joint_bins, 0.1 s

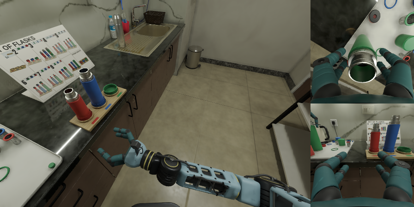R joints 20 28 -73 120 -33 -15 149, 339 153 937, 43 90 0, 90 -43 0, 69, tips 19 -42 131, 19 43 132, -19 42 131, -19 -43 132. L joints 75 140 -69 109 -75 97 -13, 138 599 1039, 0 0 -100, 96 26 0, 75, tips 19 46 131, 19 -45 131, -19 -45 131, -19 45 131. Torso joints 668. Base. Camera 130 0 1367, 68 -2 -73, -3 -100 0

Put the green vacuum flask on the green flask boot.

128 128 128 128 128 128 128 157 128 128 128 128 128 128 128 128 128 128 128 128 128 128 126 129 127 126 128 153 128 127 128 128 129 128 128 129 128 128 127 128 128 128 128 128
